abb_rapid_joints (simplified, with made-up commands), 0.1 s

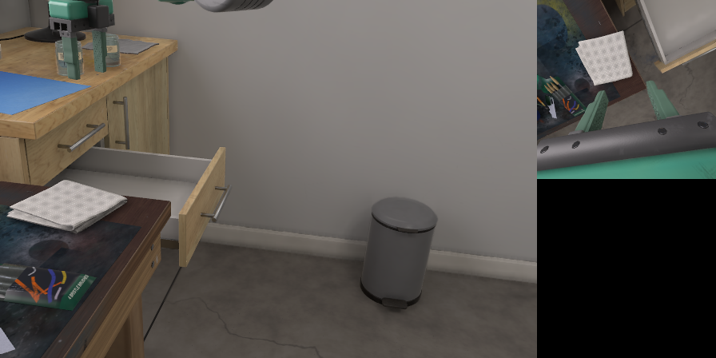R joints 27 13 2 88 -1 -101 -14, 402 -222 1056, 0 0 -100, -26 -97 0, 59. Torso joints 516. Base. Camera -54 681 1292, 11 -90 -41, -99 -15 6
MoveAbsJ [27.3,12.7,1.8,88.5,-0.5,-101.2,-14.1], v10, fine, tool0;
g_MoveTo 59.1;
Set_torso [515.6];
Set_base [0.0,0.0,0.0];

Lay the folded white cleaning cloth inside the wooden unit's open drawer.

MoveAbsJ [29.6,12.6,-1.0,88.8,0.1,-101.5,-13.6], v150, fine, tool0;
Set_torso [505.2];
Set_base [0.0,0.2,0.0];
